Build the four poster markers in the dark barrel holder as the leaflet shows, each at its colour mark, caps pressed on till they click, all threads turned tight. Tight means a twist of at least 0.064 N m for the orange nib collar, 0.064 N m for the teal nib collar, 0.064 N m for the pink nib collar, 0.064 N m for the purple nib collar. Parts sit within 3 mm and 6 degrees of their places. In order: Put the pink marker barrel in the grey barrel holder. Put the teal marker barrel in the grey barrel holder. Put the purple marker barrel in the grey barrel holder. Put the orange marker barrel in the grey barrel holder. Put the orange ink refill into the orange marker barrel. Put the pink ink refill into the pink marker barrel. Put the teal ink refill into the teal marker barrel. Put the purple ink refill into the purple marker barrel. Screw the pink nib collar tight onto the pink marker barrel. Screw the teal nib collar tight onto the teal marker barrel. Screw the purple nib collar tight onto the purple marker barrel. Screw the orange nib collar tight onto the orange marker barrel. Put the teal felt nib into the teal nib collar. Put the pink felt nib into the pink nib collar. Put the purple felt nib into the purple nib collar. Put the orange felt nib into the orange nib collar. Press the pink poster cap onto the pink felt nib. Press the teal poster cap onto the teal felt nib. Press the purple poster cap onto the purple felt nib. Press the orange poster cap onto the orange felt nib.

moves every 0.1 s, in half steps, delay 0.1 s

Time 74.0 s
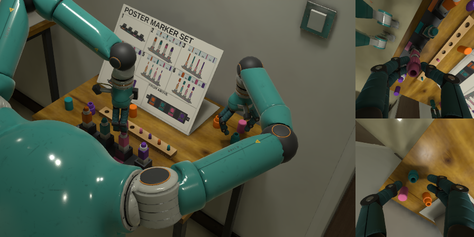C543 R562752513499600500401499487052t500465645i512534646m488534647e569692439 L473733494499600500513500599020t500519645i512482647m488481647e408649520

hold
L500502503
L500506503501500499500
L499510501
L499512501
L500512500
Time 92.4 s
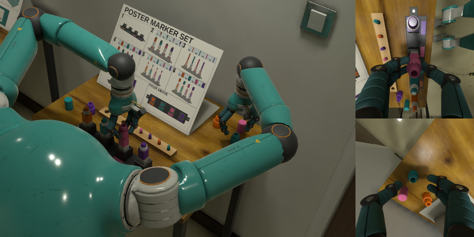C543 R562752513499600500401500487052t500465645i512534646m488534647e569692439 L473740494500600500428500431021t500520645i512482646m488482647e408678531

L499500501500602500500
L499502501500600500500e500506500
L499500501501588499500
L500500500501568499500
L500500500501538501500
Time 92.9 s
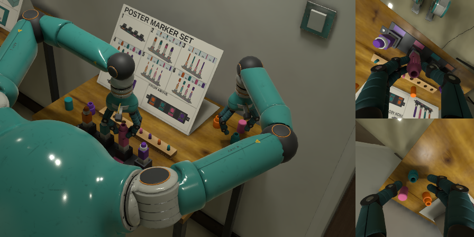C543 R562752513499600500401500487052t500465645i512534646m488534647e569692439 L472740494501600500401501516021t500520645i512482646m488482647e408680531

hold
hold
Lt500491497i500507498m500508497
L500500500500496500500t500497499i500502499m500503499
L500500500500494500500t500501500i500499500m500499500
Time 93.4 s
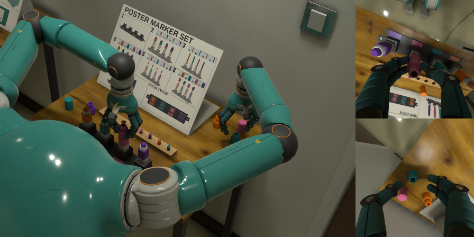C543 R562752513499600500401499487052t500465645i512534646m488534647e569692439 L472740494500600501405500532021t500520645i512482646m488482647e408681531

L500500500500488500500t500502500i500498500m500498500
L500500500499462499500t500503500i500497500m500497500
L500500500499434499500t500504500i500496500m500496500
L500500497500410500500t500503500i500496500m500496500e501488499
L500500497500394500500i500496500
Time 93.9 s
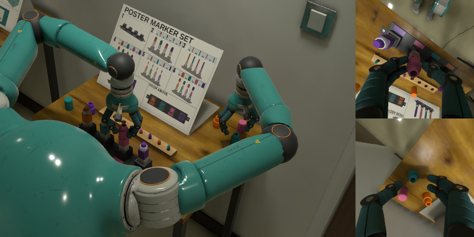C543 R562752513499600500401500487052t500465645i512534646m488534647e569692439 L472740494501600500400501502028t500524645i512479646m488478647e408680531

L501500499499388499500
L503500500499388499500e499484499
L503500500499386499500t500501500
L503498500499386499500
L500500500499386499500
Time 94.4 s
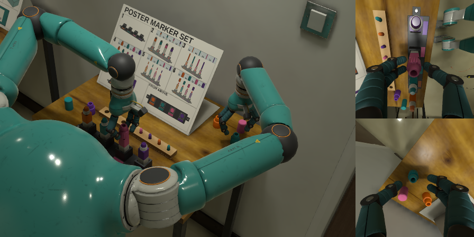C543 R562752513499600500401500487052t500465645i512534646m488534647e569692439 L473740493500600500448501415033t500526645i512475646m488475647e408677531

L500500500500388500500e500484497
L501500501500386500500
L501500501499386499500
L501500501499388499500e501486496
L501500501499386499500
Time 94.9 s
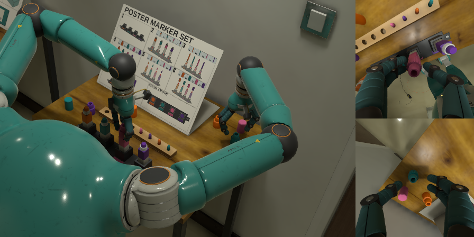C543 R562752513499600500401499487052t500465645i512534646m488534647e569691439 L473740494500600500551500414034t500526645i512475646m488475647e409674530

L500500503499386499500
L500500503499386499500e499484496
L500500503500388500500
L499498501500386500500
L497500500499388499500e500484494
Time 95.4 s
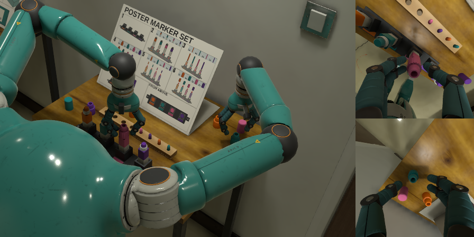C543 R562752513499600500401499487052t500465645i512534646m488534647e569692439 L473740494501600501600499506034t500526645i512475646m488475647e408670529

L499500501499388499500
L499500501499386499500
L500500500499386499500e500482494
L499500499497388500500
L499500499499390501500
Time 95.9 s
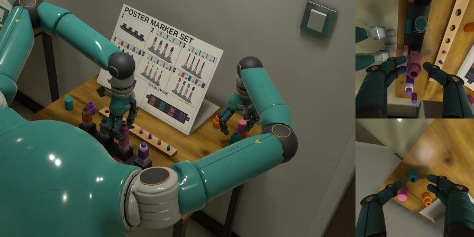C543 R562752513499600500401500487052t500465645i512534646m488534647e569692439 L473740495501600501541499591034t500526645i512475646m488475647e408665528

L497500500500406500500
L500500500500430500500
L500500500500462500500
L500500500500488500500
hold
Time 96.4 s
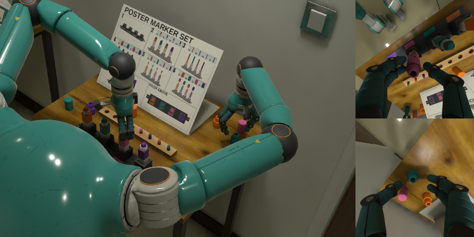C543 R562752513499600500401500487052t500465645i512534646m488534647e569692439 L472740494500600500468500595034t500526645i512475646m488475647e408663527

hold
L500500500500502500500t500496500i500505500m500506500
L500500500500506500500
L500500500500514500500t500496500i500505500m500506500e499494499
L500500500500526500500t500496500i500505500m500506499
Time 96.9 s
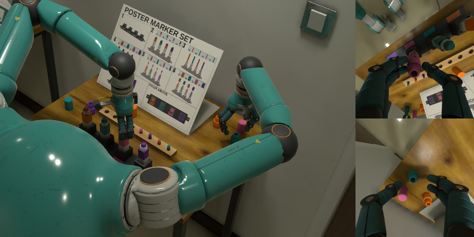C543 R562752513499600500401500487052t500465645i512534646m488534647e569692439 L472740494500600500471500596027t500523645i512479646m488480647e408663527

L500500500500548500500t500496500i500505500m500506499
L501500501500570500500t500501500i500505500m500501500
L501500501500588500500t500497499i500502499m500503499
L503502500500600500500t500491497i500505498m500507498e503512503
L503502500501602501500t500486495i500507497m500510496
